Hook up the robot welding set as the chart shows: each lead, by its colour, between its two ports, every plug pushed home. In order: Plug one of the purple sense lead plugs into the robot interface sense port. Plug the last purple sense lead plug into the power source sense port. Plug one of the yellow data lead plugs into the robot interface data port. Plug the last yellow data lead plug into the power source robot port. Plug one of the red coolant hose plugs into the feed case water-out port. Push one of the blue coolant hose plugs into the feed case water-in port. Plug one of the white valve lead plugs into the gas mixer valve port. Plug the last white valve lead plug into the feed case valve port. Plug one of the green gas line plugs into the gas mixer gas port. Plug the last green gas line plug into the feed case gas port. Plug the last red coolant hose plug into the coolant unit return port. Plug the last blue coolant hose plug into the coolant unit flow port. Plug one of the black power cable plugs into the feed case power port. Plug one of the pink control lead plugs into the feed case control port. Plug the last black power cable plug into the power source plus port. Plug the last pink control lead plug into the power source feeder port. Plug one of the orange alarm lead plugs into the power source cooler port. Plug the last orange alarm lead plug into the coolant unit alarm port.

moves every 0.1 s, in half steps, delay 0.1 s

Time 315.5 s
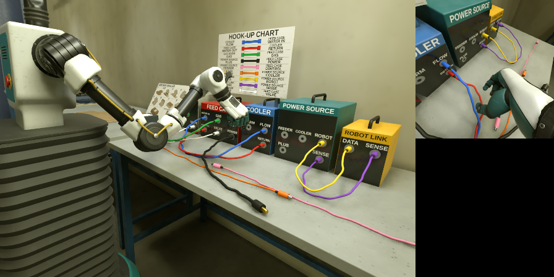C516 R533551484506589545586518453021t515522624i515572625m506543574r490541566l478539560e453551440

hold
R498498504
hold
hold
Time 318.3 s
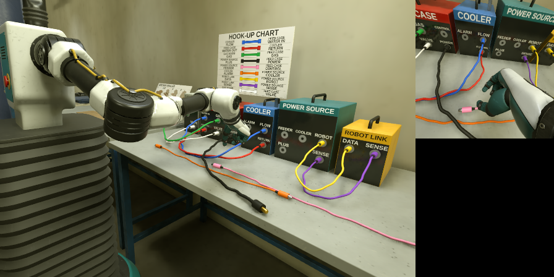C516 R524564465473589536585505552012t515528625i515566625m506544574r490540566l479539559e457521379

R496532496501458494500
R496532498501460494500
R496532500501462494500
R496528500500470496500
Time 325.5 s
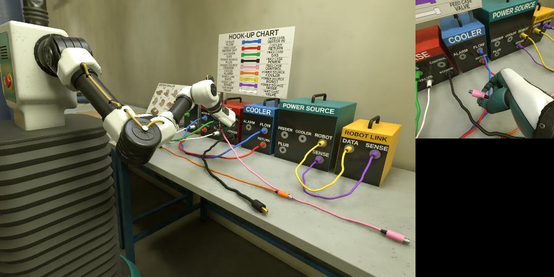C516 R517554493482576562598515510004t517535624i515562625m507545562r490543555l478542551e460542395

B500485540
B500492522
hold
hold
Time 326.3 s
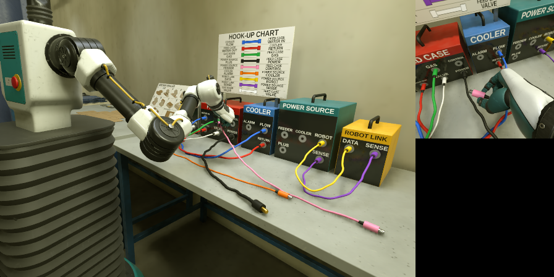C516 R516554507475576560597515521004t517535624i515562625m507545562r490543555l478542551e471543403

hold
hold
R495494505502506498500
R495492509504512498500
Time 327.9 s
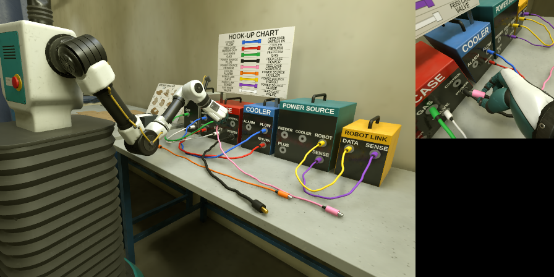C516 R519556529515573566589519458003t517535624i516561625m507545563r490543555l478542551e441561460

R519518545491538507500t503531485i506469484
R519518543493532505500t502524490i504476489m500501499
R518514532496524504500t501515495i503483494
R514510522498516502500
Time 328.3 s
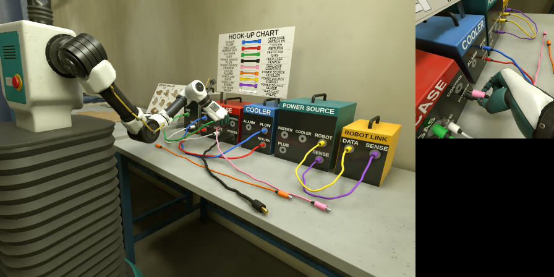C516 R523561537527578557575521437003t517535624i518562625m507545563r490543555l478542551e440553474

Rt504515495i496482493
R500498504t506517494i500483493
hold
hold
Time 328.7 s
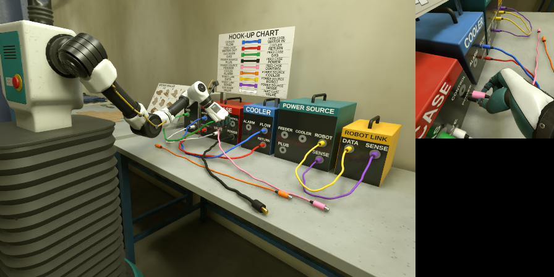C516 R526562540530579554570521431004t516534625i516561625m507546562r490543555l478542551e441550478

Ri503484494m500499501
hold
R500496500
R504496504498498502500
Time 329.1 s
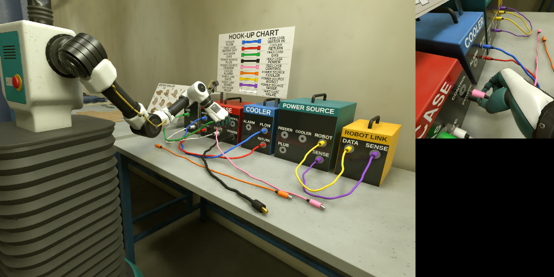C516 R525562540530578554570521432004t518534625i516561625m507545563r490543555l478542551e441550478

R509494509496498504500
R514494514496496504500
R518494516496496504500
R516496516
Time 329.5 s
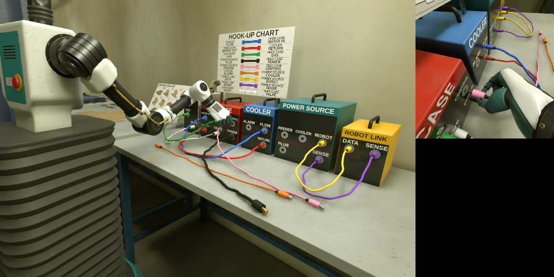C516 R527562542528580553571521432004t518535625i516562625m507545563r490543555l478542551e443547480

R511494513
R505494509
R503494506t503519493i503481493
R503496506t504523491i504477491
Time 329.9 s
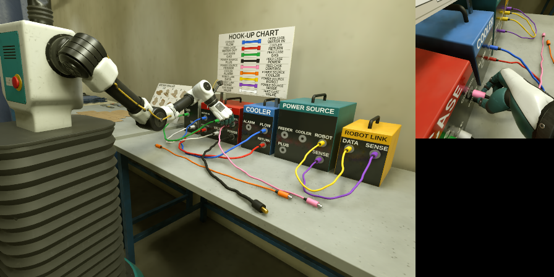C516 R530562544526581552571521433003t516535624i516562625m507545563r490543555l478542551e446544482

Rt505526489i504474489
Rt505529487i503470486
Rt505532485i502467483
Rt507534483i505466482
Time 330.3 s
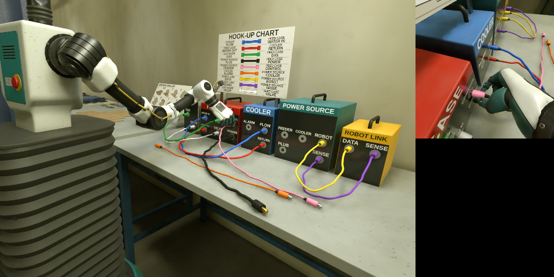C516 R530562545526581552571521433003t516535624i518562625m507545563r490543555l478542551e446543482

hold
R498494504
R497492510
R498490516
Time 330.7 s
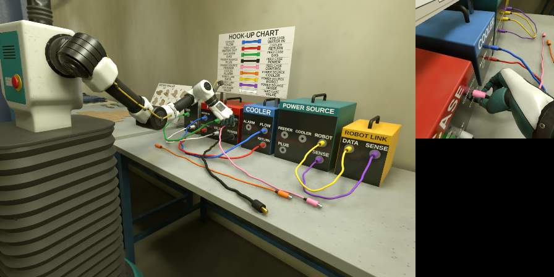C516 R530562545526581552571521433003t516536624i515561625m507545563r490543555l478542551e446543482

R502488520
R506490521
R505492523
R506494521t504534483i507466483
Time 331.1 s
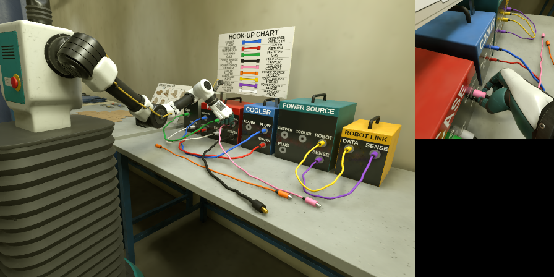C516 R530562546526582551570520432002t516536624i515562625m507545563r490543555l478542551e447541484

R506492521
R506492517
hold
hold
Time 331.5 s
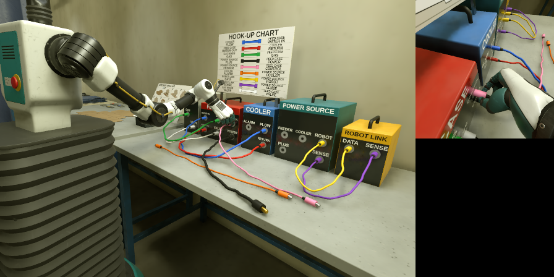C516 R531562547526582551570520432002t514537624i515563625m507545563r490543555l478542551e447540485

hold
R497494508
R494494501
R491496495
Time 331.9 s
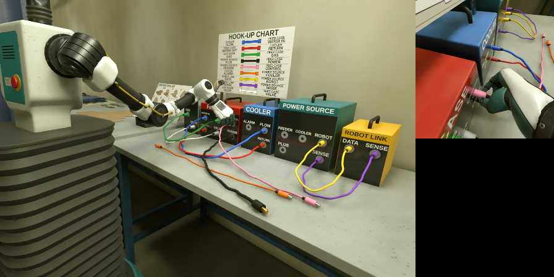C516 R531562547526582551570520432002t514537624i515563625m507545563r490543555l478542551e447540484

R487496490
R489496491
hold
R491496493t502534483
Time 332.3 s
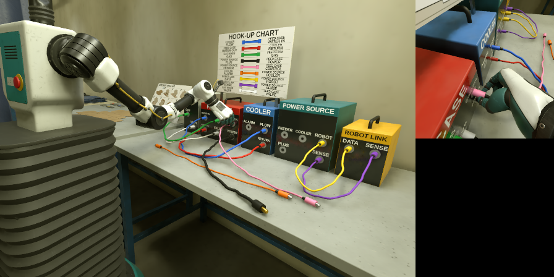C516 R531562546526581552571520433002t517537624i515563625m507545563r490543555l478542551e446543483

hold
hold
R499494506
R506492519
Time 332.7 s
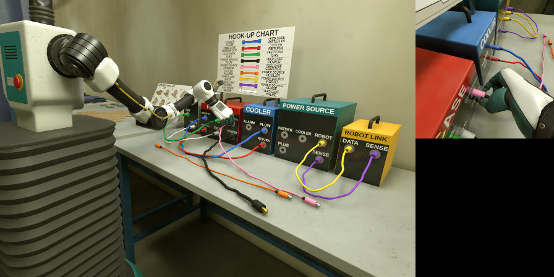C516 R531562546526581553571521433002t517537624i515563625m507545563r490543555l478542551e446543482

R507488523
R507490523
R508492521
R506494517t504525489i505472488
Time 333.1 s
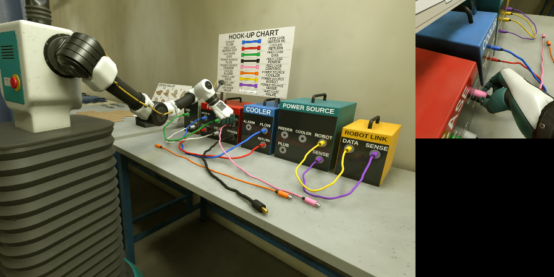C516 R531562547526582551570520432001t513538623i515564626m507545563r490543555l478542551e447540485

R499496506t503509497i502490497
R496498496t502498500i500501500
R495498493t502496501i500502500
R495498493t501494500i500503499
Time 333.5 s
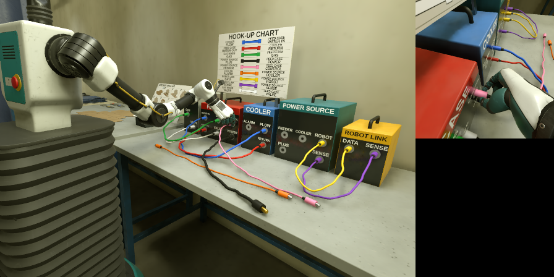C516 R531562547526581552571521432004t512536623i515566626m507545563r490543555l478542551e447541484

Rt502491500i500504499m500499505r500498504l500498504
R495494493i500503500m500498507r500499503l500499503
R493488491t501496501i500498501m500498507r500498507l501498506
R491480489m499500506r500499503l500499503
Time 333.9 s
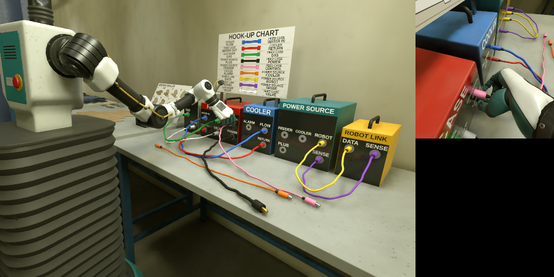C516 R531562547526581553571521433014t514528624i515570625m507543568r490542559l478540554e447542483

R490466485498494502500i500497500m500500502r500497504l500500502
R488456482496488502500m500500502r500499503l500500502
R484454478494478503500m500500502r500500502
R482458480491470505500r500500502
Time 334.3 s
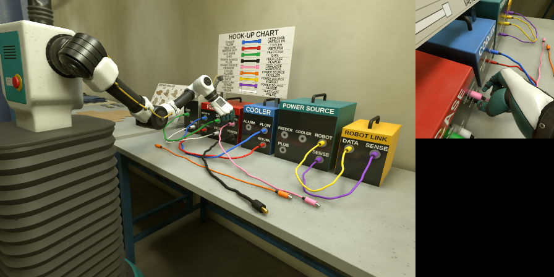C516 R529556544523582552574520436012t514528625i515567626m507542572r490539564l478540557e447543482

R480458480489464507500r500500502l501500502
R480458482487460507500m500501501
R480460484487458507500r500501501
R480460484487460507500
